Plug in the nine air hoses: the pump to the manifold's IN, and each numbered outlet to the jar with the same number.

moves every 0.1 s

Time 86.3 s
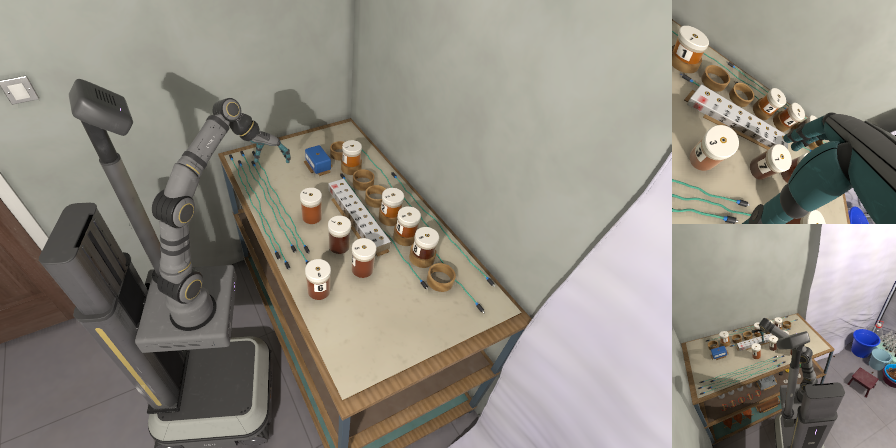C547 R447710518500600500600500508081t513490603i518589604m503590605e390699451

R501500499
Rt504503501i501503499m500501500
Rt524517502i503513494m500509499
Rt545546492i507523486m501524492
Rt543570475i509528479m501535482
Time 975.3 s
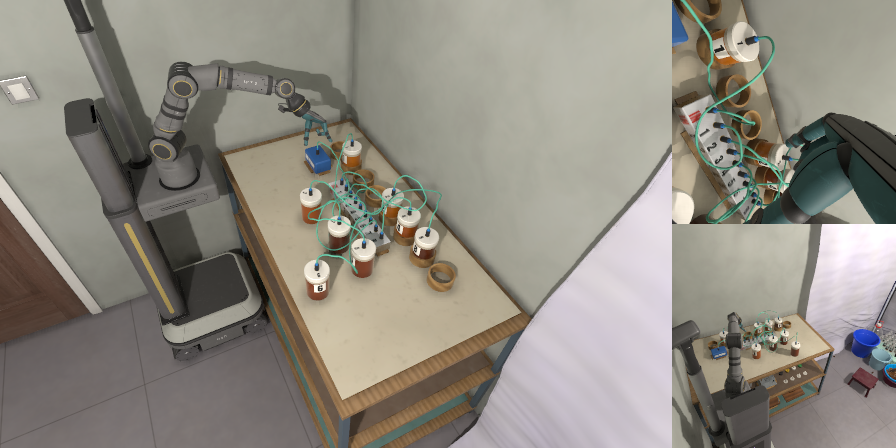C547 R483721558513585448588515546059t512490603i513586605m505537562e381662554

R483487498497492502500
R490493499498496502500
R496497499499498501500
hold
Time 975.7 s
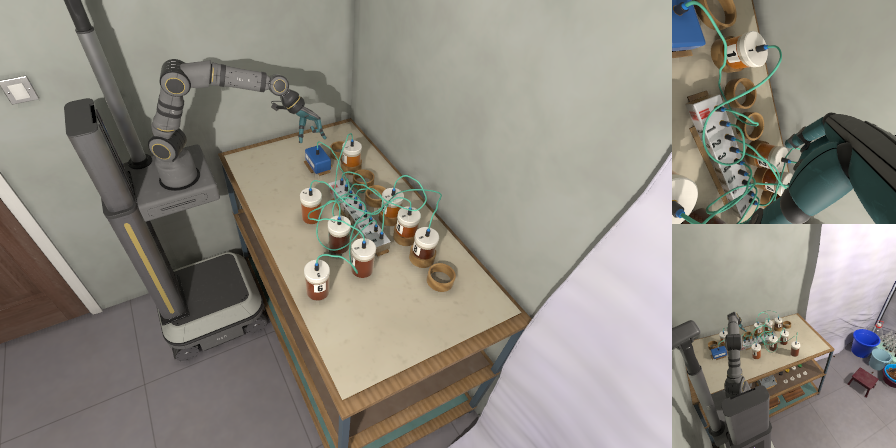C547 R479719558514583447585517550059t512489603i513585605m505537562e376660554

hold
hold
hold
hold
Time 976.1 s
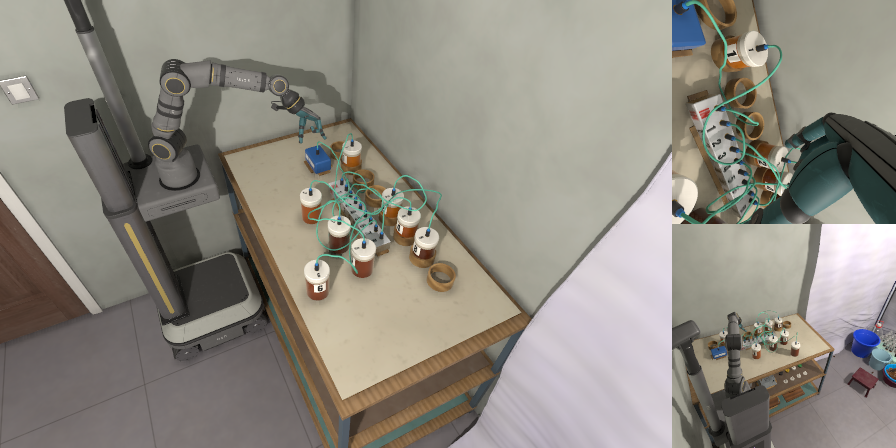C547 R479719558514583447585517550059t512489603i513585605m505537562e376660554

hold
hold
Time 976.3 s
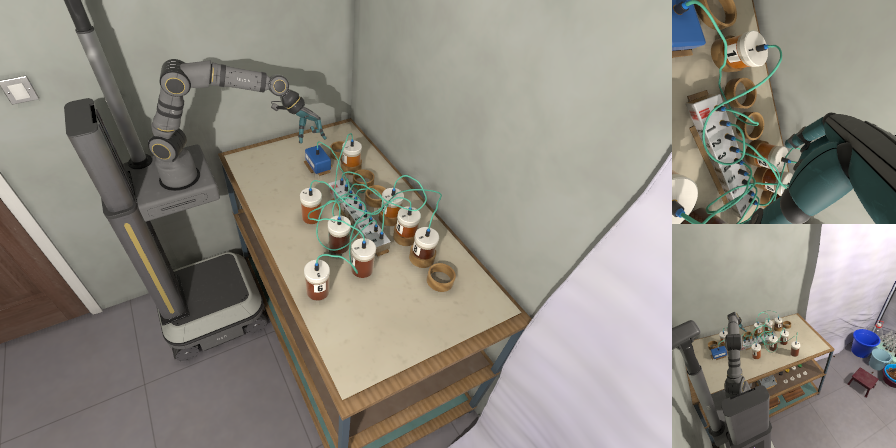C547 R479719558514583447585517550059t512489603i513585605m505537562e376660554

hold
hold
hold
hold
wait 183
done
